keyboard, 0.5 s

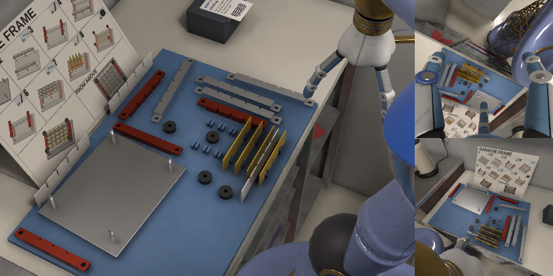R 245 809 762, 0 100 0, -48 0 -88, 142, tips 0 -82 147, 71 41 147, -71 41 147. Base. Camera 1912, -1 78 63, 100 2 0

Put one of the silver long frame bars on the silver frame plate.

> r3 x27 thumb 0 16 0 index -16 -9 0 middle 16 -9 0
